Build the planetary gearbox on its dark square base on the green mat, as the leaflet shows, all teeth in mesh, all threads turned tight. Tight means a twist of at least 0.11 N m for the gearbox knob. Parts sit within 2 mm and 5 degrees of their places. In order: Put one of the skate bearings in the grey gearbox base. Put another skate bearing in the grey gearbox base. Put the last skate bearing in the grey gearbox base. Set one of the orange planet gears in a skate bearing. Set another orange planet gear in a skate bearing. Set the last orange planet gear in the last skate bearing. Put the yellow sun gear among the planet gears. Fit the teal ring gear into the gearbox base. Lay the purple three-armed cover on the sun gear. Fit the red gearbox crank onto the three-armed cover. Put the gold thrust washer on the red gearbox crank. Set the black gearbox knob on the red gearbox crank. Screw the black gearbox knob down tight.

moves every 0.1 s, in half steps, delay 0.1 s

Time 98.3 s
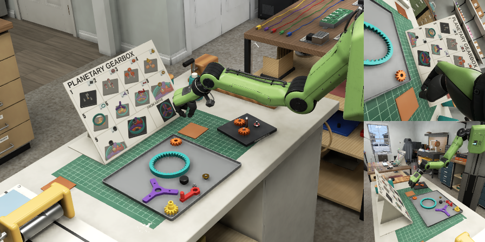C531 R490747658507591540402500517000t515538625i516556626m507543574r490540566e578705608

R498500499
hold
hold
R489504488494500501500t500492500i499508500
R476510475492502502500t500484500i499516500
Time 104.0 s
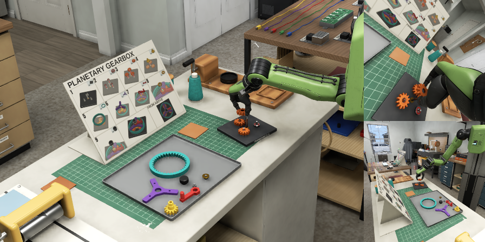C531 R540747662515598512442499581018t515524624i514569625m507545563r490543556e619710619

R545530512499512497500t501509498i502491498m500501499
R525534506501502498500t501507499i502493499
R509532501500494500500i502492499
R503520499500494500500t500507499
Rm500500501
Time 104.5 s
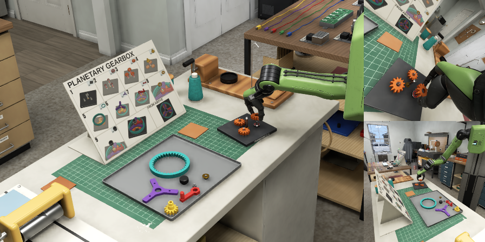C531 R550755665517598510449500586020t515523624i516570625m507545562r490543556e627708620

hold
hold
R500504500501492498500
R500510500502486497500
R500516500502488497500
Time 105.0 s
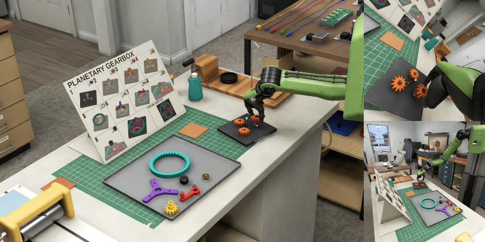C531 R550756665517598511446500584020t514522624i516569626m507545563r490543556e628708620

R500522500500492500500
R498522499500492500500
R498518499500494500500t501509498
R500514500500496500500
R501512498500496500500t502510498
